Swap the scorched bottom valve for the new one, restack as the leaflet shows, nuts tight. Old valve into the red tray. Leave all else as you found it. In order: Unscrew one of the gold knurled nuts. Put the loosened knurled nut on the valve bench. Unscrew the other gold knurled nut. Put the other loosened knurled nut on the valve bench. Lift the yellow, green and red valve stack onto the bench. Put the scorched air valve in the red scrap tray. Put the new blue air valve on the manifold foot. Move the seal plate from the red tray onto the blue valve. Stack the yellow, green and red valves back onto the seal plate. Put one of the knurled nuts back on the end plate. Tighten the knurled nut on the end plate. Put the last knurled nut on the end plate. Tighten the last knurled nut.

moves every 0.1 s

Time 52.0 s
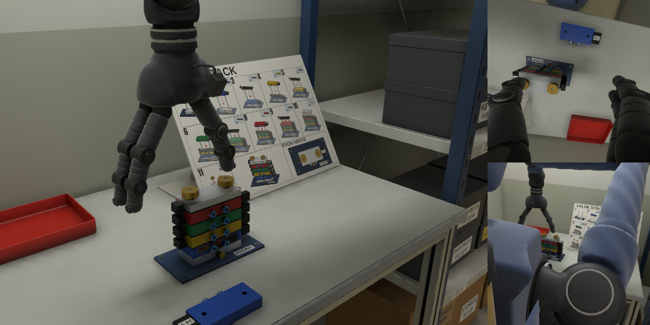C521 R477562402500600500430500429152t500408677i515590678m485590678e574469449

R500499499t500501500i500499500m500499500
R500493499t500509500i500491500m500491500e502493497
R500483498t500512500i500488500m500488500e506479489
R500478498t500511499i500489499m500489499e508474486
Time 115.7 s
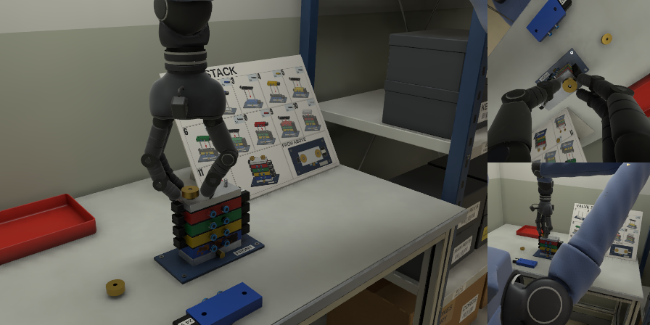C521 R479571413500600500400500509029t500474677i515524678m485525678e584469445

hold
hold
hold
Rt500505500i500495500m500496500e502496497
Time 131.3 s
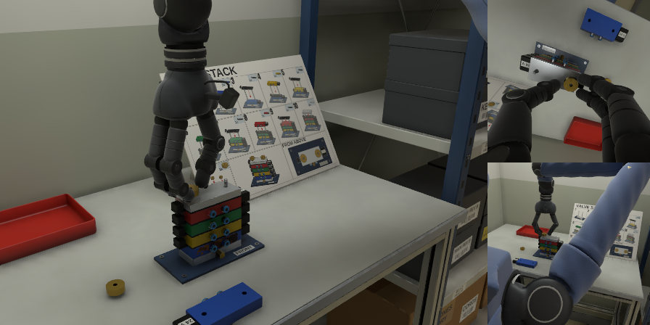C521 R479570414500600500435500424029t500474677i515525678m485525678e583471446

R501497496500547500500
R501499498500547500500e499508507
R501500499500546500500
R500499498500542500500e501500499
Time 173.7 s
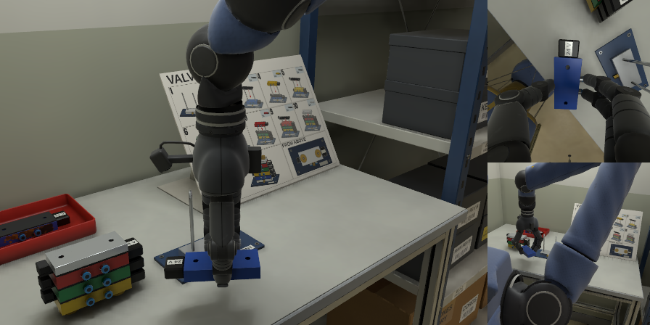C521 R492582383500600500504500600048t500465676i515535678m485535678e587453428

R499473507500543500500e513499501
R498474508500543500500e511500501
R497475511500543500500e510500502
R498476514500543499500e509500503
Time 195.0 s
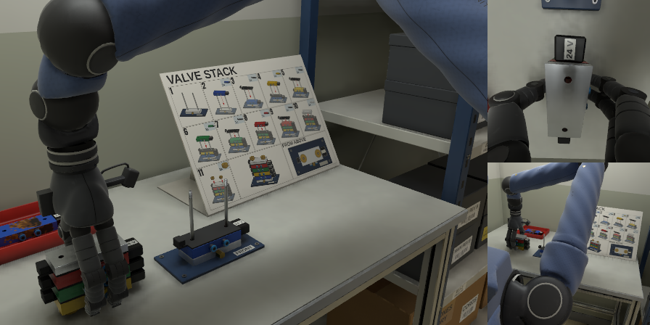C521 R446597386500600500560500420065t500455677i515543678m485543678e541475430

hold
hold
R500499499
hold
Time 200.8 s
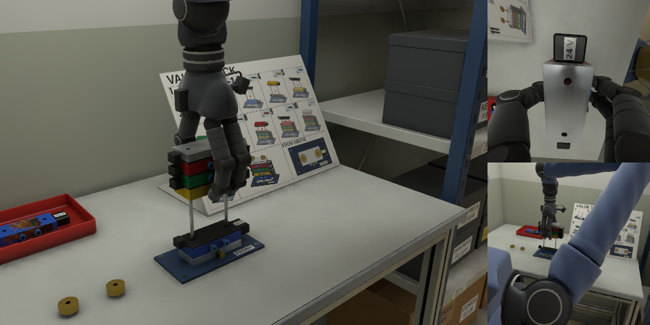C521 R486571418501600502563501423047t500466676i515535678m485535678e591464441

R500512499e497506506
R500516499e496508507
R500516498e496509508
R500516498e496509508
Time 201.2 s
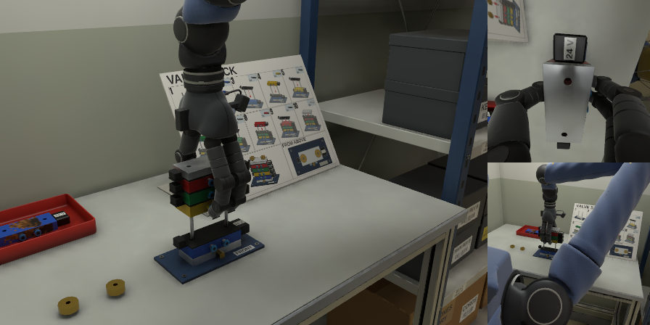C521 R486579418501600502563501423047t500466676i515535678m485535678e589467443

R500516498e496509508
R500516498e496509508
R501515498e496509508
R500514499e496509507
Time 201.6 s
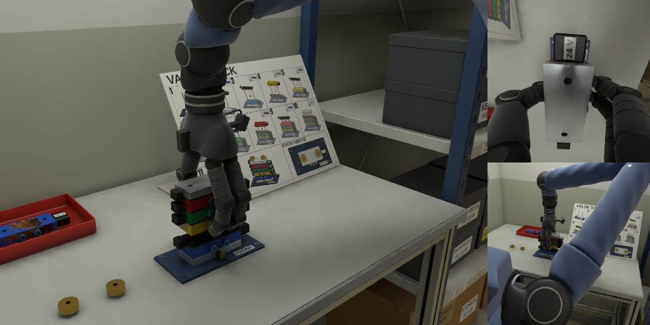C521 R486587418501600502563501423047t500466676i515535678m485535678e587470446

R500513499e496509507
R500510499e497507506
R500506499e498505504
R500502498e499503503
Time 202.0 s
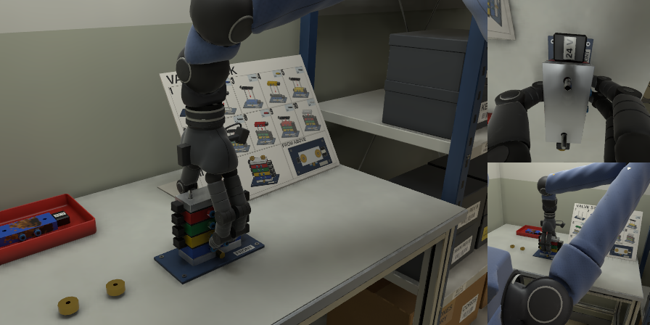C521 R486592418501600502563501422047t500466676i515535678m485535678e585472448

Re500502502
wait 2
R501500499t500512497i500490498m500490498
R501499499t500499500i500499500m500499500
Rt500499500i500501500m500501500
Rt500498500i500503500m500503500
Rt500497500i500504500m500504500
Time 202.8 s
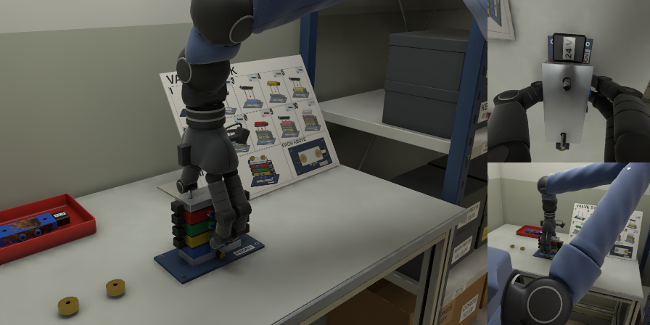C521 R486592418501600502563501423052t500463676i515537678m485537678e585473448

Rt500493500i500507500m500507500
R500499498t500493500i500504500m500505500
Rm500503500
Rt500498500
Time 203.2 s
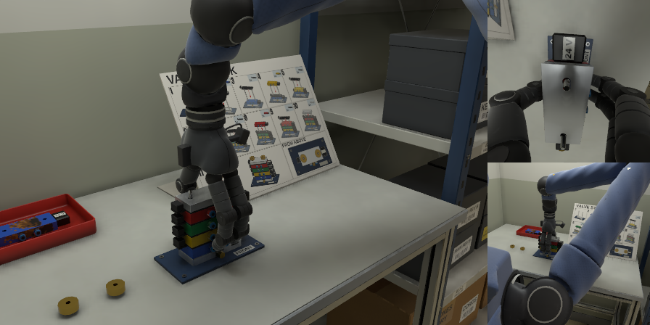C521 R486592418501600503563501423064t500456676i515542678m485543678e585473448

hold
R500492499
R500481499499500500500
R500469499499500501500e512490493
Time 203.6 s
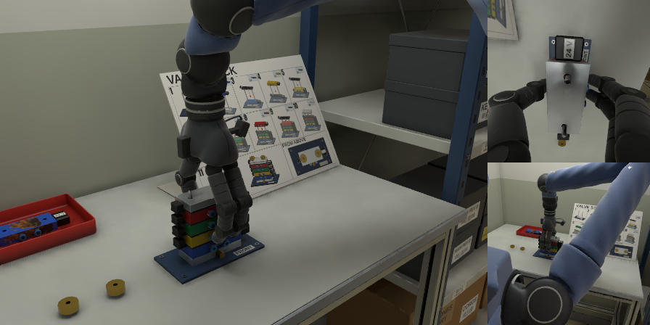C521 R486587418501600502563500423064t500456676i515542678m485543678e587472447

R500460499499500501500e515485489
R500459498e513486489
R500463498499500500500e510489491
R494473494e501491492
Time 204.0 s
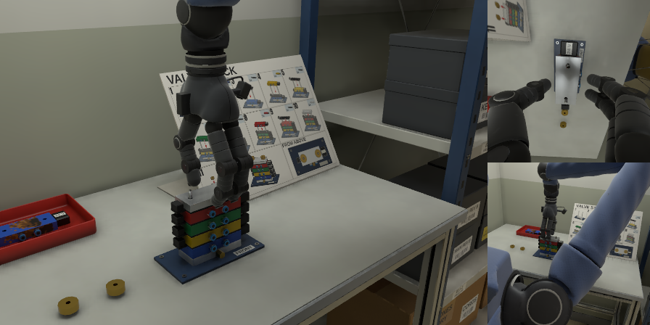C521 R486571418500600500563500423064t500456676i515542678m485543678e592465442

R486484488e488493491
R475495480e474495490
R466504473e462499490
R460510469e455502491
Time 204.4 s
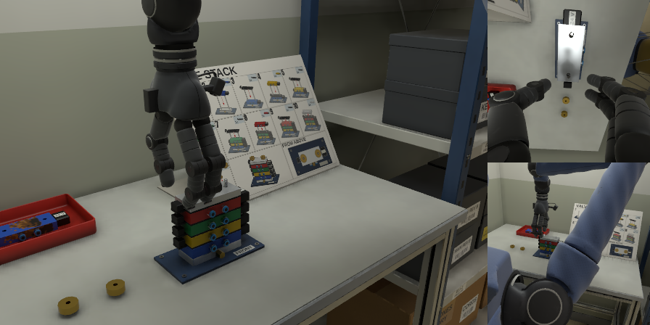C521 R474570409501600500563500423064t500456676i515542678m485543678e582462437

R459513468e454505491
R460515468500501501500e455507490
R461517468e455510490
R461519469e455512489
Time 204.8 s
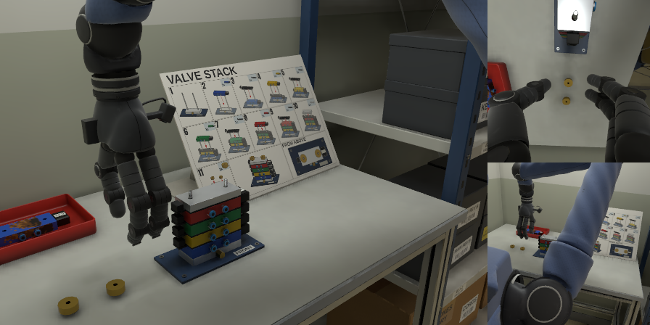C521 R456577396501600500562500422064t500456676i515542678m485543678e561464432

R460520469e455513488
R463521470e458514488
R467521473e462515489
R474519480e470514492
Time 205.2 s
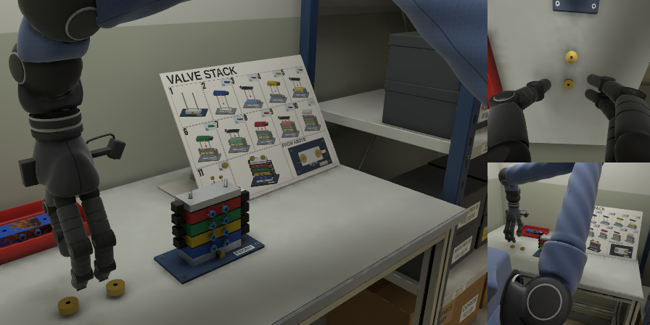C521 R441587384501600500563500422064t500456676i515542678m485543678e542469425

R484514487
R493508493
hold
hold
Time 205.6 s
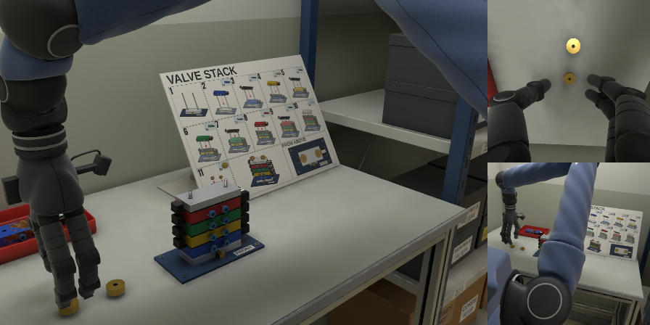C521 R438590382500600500563500422064t500456676i515542678m485543678e537472423

R500499499
hold
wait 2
R500506499t500508500i500492500m500492500
R500513499t500512500i500488500m500488500
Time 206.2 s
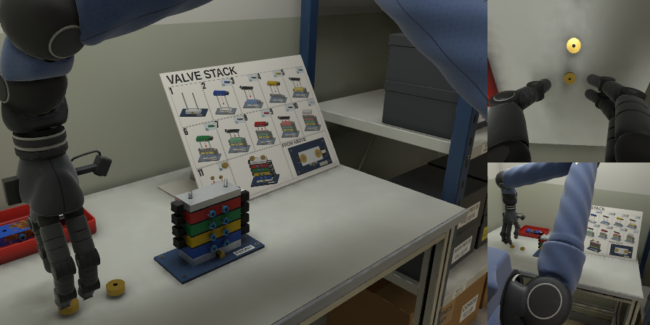C521 R438591382500600500563500422061t500457676i515541678m485541678e536473424

R500517499t500512500i500488500m500488500
R500517499i500494500m500493500
R500513499t500506499i500496499m500496499
R500508498t500503500i500497500m500498500
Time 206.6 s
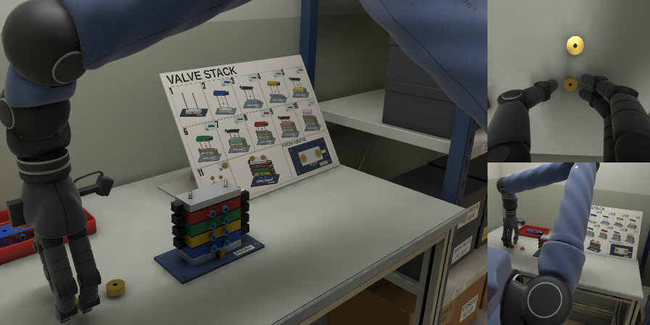C521 R438598382500600500563500422038t500469676i515530678m485530678e534477426

R500504498t500504499i500496499m500497499
Rt500512497i500490498m500490498
Rt500501500i500500501m500500501
Rt500507498i500494499m500495499
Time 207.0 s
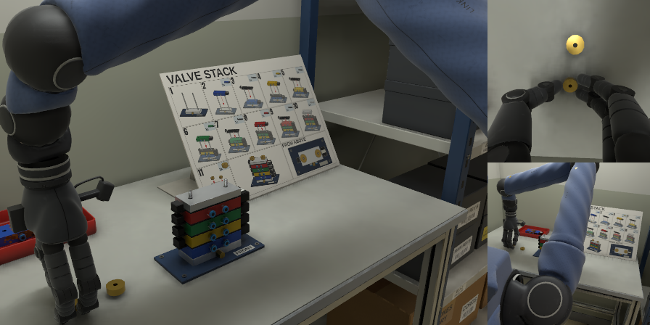C521 R438600382500600500563500422023t500478674i515523677m485524677e533477426

Rt500495502i500503501m500502501
Rm500501501
Rt500500502i500498501m500499501
Rm500497501
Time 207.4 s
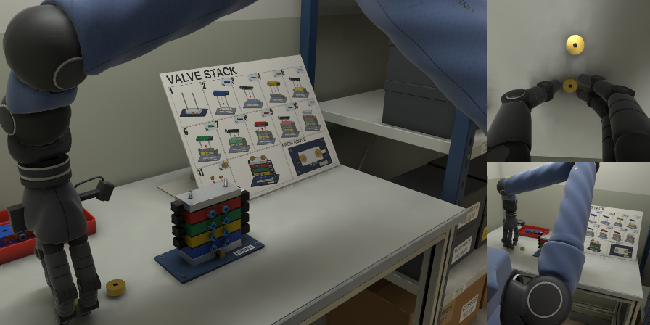C521 R438600382500600500563500422028t500474676i515525678m485525678e533477426

Rt500504500m500495500
Rt500505500i500495500m500495500
Rt500505500i500495500m500495500
Rt500501500i500495500m500495500
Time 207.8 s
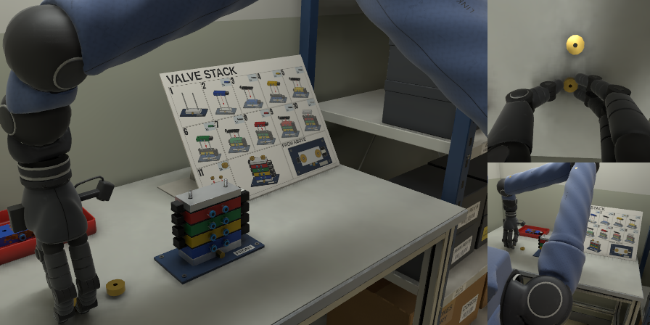C521 R438600382500600500563500422018t500479677i515520678m485520678e533477426

Rt500501500i500499500m500499500
R500499499t500506497i500496498m500496498
Rt500513495i500492497m500493497
Rt500516494i500489496m500490496
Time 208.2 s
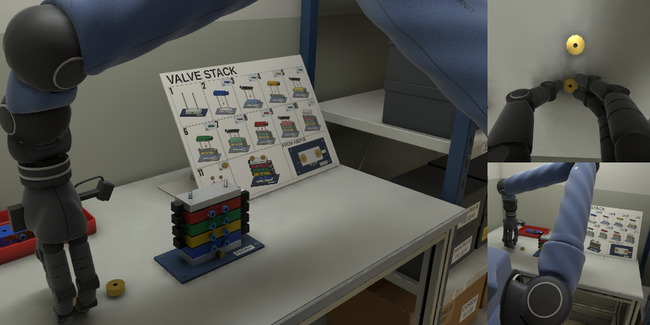C521 R438600382500600500563500422016t500481676i515519678m485518678e533477426

R500497499i500489496
R501489499500498500500i500488496
R501480499500494500500t500513495m500490496e507488494
R503470500500482500500e513479489
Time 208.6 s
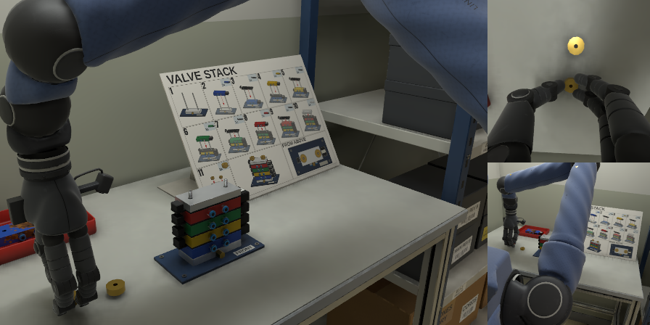C521 R438596383500600500566500425014t500482676i515519678m485518678e535475425

R506463502500469500500e518474486
R511462506500460500500e524472486
R515464509501456500500
R519467512501454500500
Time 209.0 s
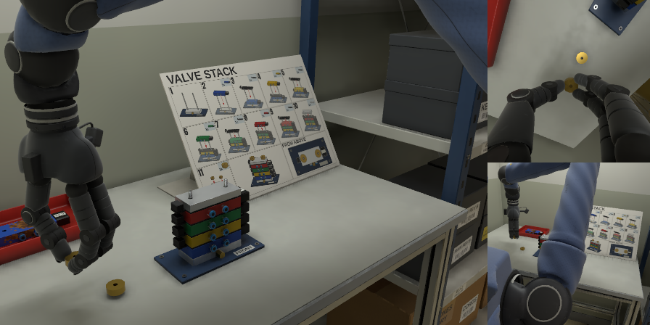C521 R442581385500600500595500470014t500482676i515519678m485518678e546462419

R522471514500453500500
R524475516500453499500e533476490
R526478518501453499500e533476488
R528481518501453500500e534479490
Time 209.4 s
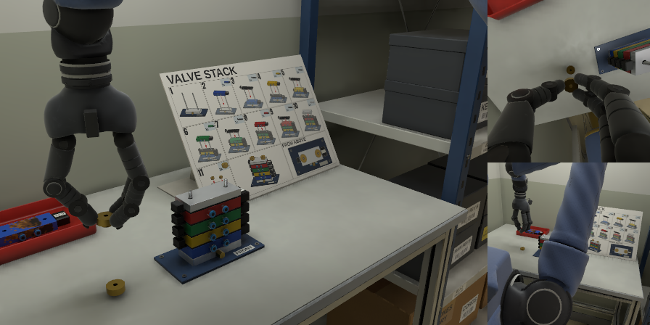C521 R452570392500600500592500538014t500482676i515519678m485518678e560452414

R530484519501453500500e535482492
R531487520500454499500e534484492
R531489521500453499500e533486491
R530491520501454500500e532487491
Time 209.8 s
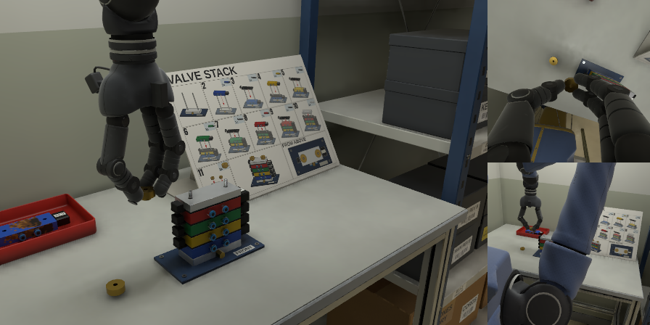C521 R465565401500600500546501589014t500482676i515519678m485518678e576444411

R530493520501455500500e530490494
R531495520501458499500e528501513
R530498520501462499500e527516534
R525501517500474499500e521521538
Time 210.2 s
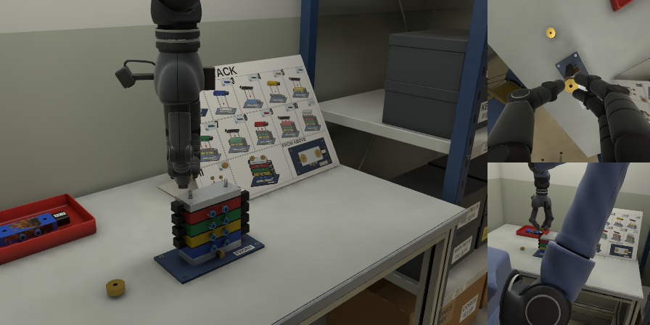C521 R479563410499600500485500599014t500482676i515519678m485518678e590444416

R517502512500487499500e513518529
R508500504501495499500e504510516
Re499504506
hold
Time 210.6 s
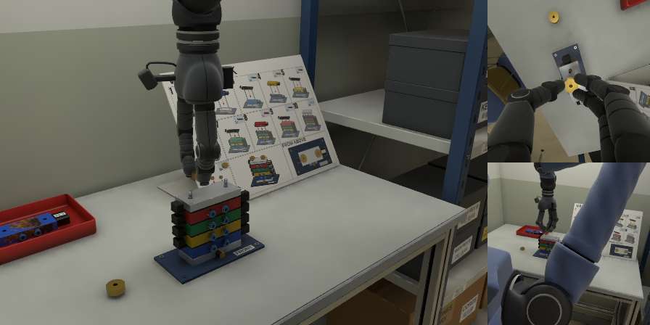C521 R483564414499600500473500596014t500482676i515519678m485518678e594449424

hold
hold
R501499499
hold
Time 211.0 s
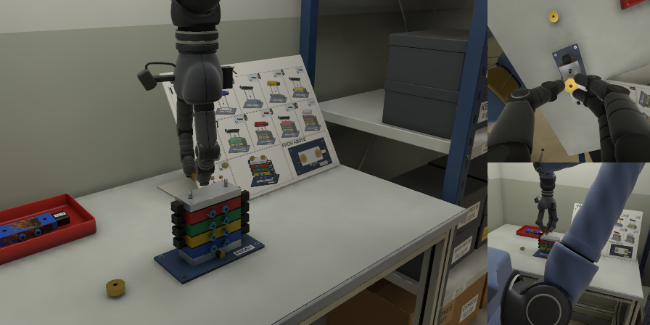C521 R483564414500600500473500596014t500482676i515519678m485518678e594449423

hold
hold
R495500497
R490502495e488508509
R489504494e487512514
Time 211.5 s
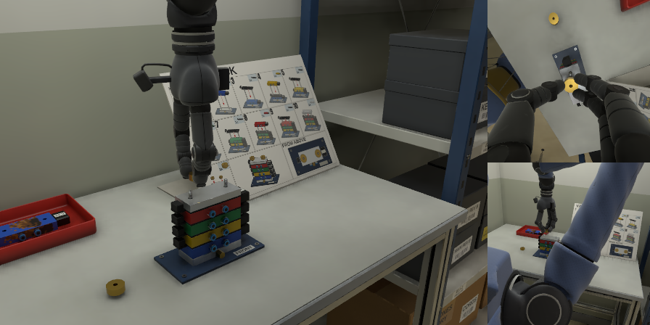C521 R481564413500600500473500596014t500482676i515519678m485518678e591450424

R492506496e489512515
R496506498e493511514
R499505498e496512514
R500504498e498512514
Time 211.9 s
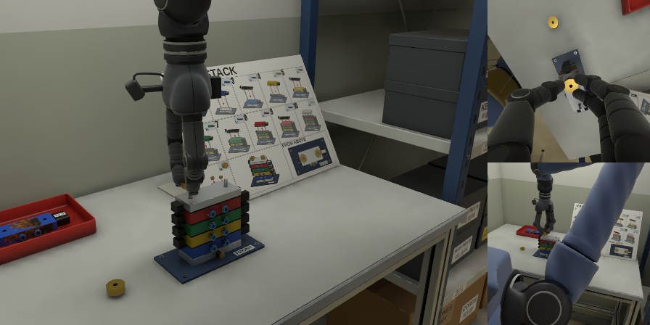C521 R479568412500600500474500596014t500482676i515519678m485518678e588455430

R500502498e498510512
hold
hold
hold
R500499499t500512495i500487495
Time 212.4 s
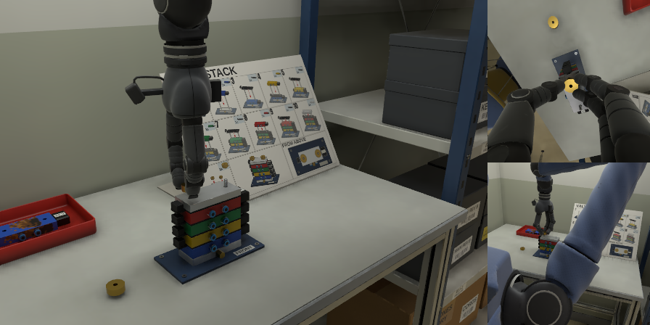C521 R479568412500600500473500596014t500482676i515519678m485518678e587457432

R500500499t500515494i500485494m500488496
R500501499t500518492i500483493m500486495
R500502498t500519492m500485495
R500503498i500483493
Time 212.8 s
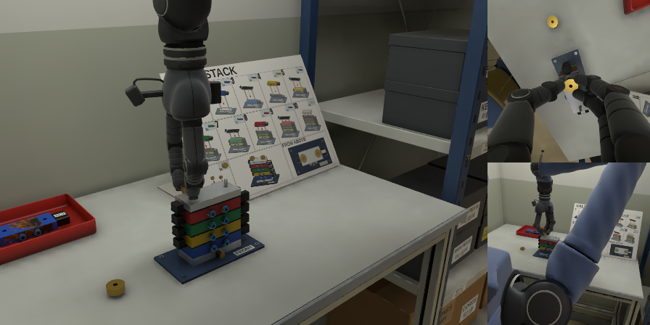C521 R479569412500600500474500596014t500482676i515518678m485518678e587457433

R500503499m500485494
R500501499500502500500
R500500499500505500500
R500500499500513500500
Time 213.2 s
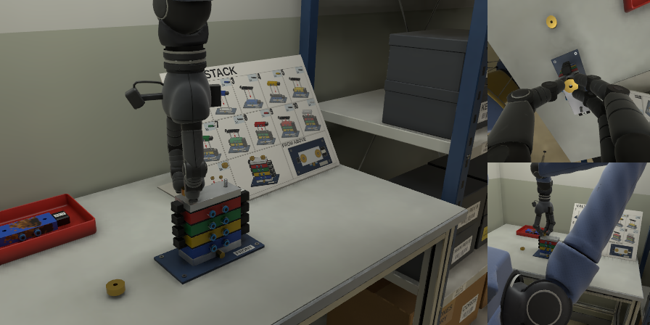C521 R479570412500600500477500597013t500482676i515518677m485517677e586458433

R500500499500523500500
R499500499500535500500
R498500499500545500500e497510511
R498500499500551500500
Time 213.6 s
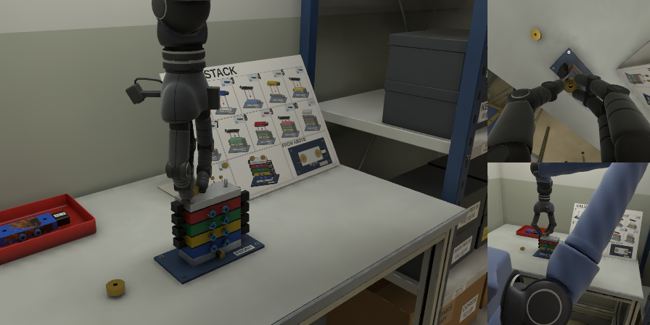C521 R479570412500600500524500597013t500482676i515518677m485517677e585461437

R498500499500551500500e496511511
R498500500500551500500
R498500500500551501500e497511511
R498500501500551501500
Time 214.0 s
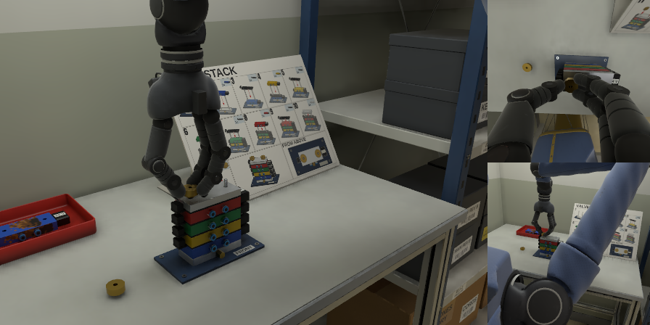C521 R478570413500600500584500554013t500482676i515518677m485518677e584465441

R499500501500551500500e497511510
R499500501500551500500
R499500502500551500500e498510509
R500500502500551500500
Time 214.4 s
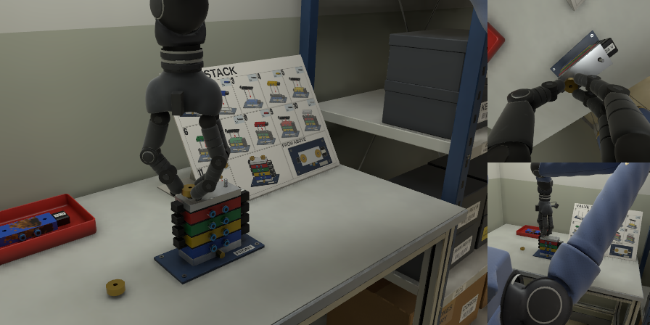C521 R478570413500600500598500482013t500482676i515518677m485518677e583469444

R500500502500551500500e499510509
R500500502500549500500
R501500502500549500500e500510508
R501500501500547500500
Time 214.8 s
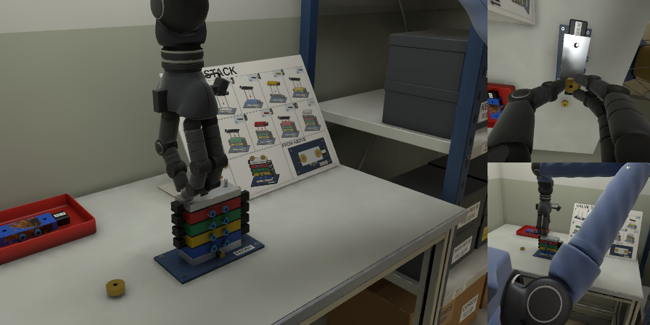C521 R478570414500600500561500421013t500482676i515518677m485518677e582472447

R501500501500546500500e503500501
R502500501500546500500e505493496
R502500500501547500500
R502500500501548500500e501506505
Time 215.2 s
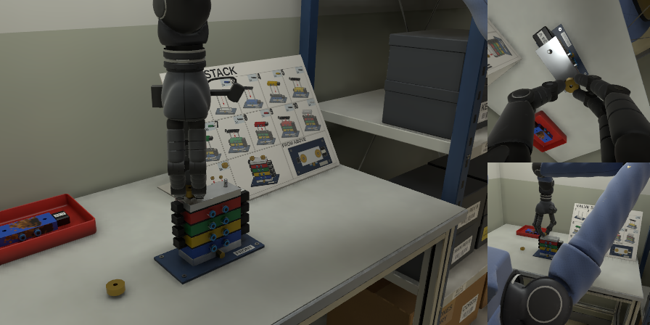C521 R479570414500600500497500400013t500483676i515519677m485518677e583472447

R502500500500549500500
R502500499500548500500e503499500
R502500499500546500500e504492494
R502500498500545500500
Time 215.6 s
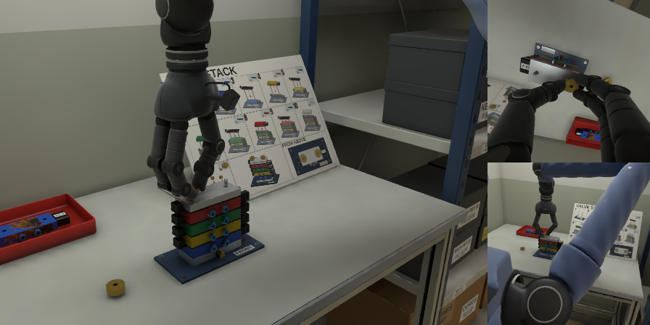C521 R480570414500600500433500425013t500483676i515519677m485518677e584471447

R502500498500546500500e500506505
R501500498500547500500
R501500498500547500500e498505504
R501500498500545500500e502494495
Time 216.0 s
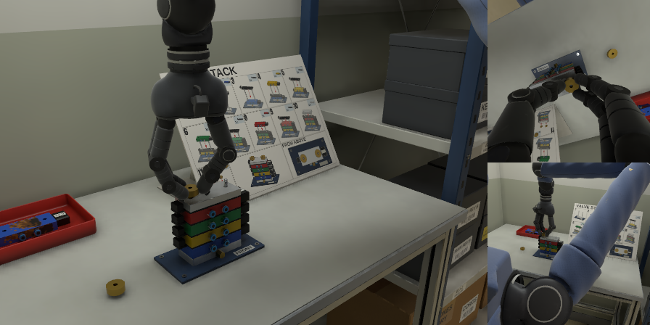C521 R480570414499600500401499484013t500483676i515519677m485518677e584473448

R500500498500545500500e501493494
R500500497500547500500
R500500498500543500500e499500500
R500500498500535500500e502487489
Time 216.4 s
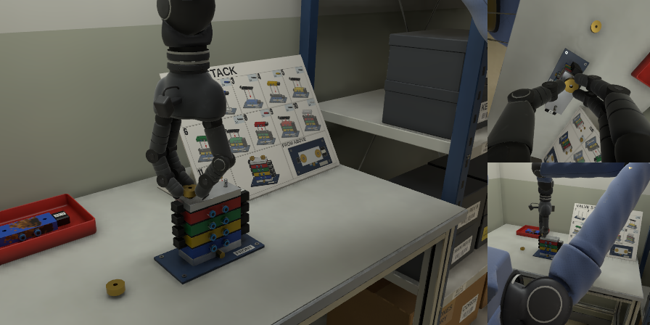C521 R480570413500600500412500548013t500483676i515519677m485518677e584471447

R500500498500523500500e504485487
R500500499500510500500
hold
hold
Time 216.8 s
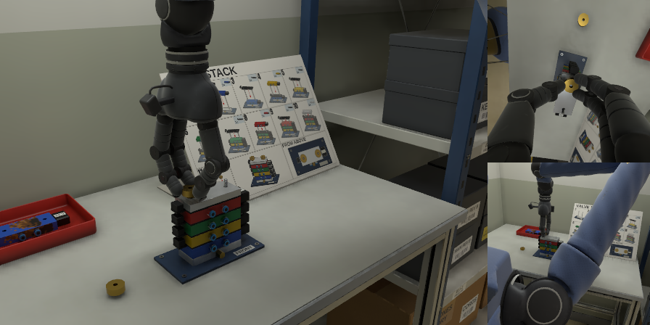C521 R480570413500600500424500565013t500482676i515519677m485518677e585467443

R500500500t500513495i500487496m500489497
R499500500500499500500t500504499i500496499m500497499
R499499500500497500500t500499500i500501500m500501500
R500497500500492500500t500499500i500503500m500503500
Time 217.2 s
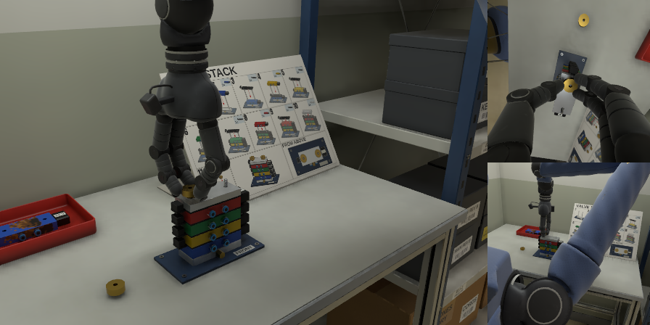C521 R479570413500600500422500563017t500480677i515519678m485518677e585467443

R500496500501482500500t500498499i500504500m500504500
R500495500501471500500t500496499i500505500m500505500e502494495
R500496499500461500500t500495499i500505500e503492493
R500498499500454500500t500495500i500502500m500503500e503492493
